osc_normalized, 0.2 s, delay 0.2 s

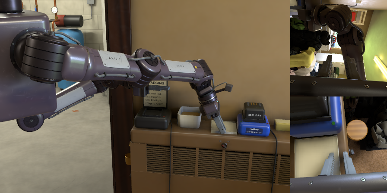R 741 -151 20, 31 -31 -90, -71 -70 0, 20. L 542 -58 214, 56 -83 0, 0 0 100, 30. Camera -173 -1022 556, 52 80 -31, 84 -55 -1

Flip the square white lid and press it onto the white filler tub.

[0.001, -0.002, -0.001, 0.000, 0.000, 0.000, 1.00, 0.000, 0.000, 0.000, 0.000, 0.000, 0.000, 0.46]
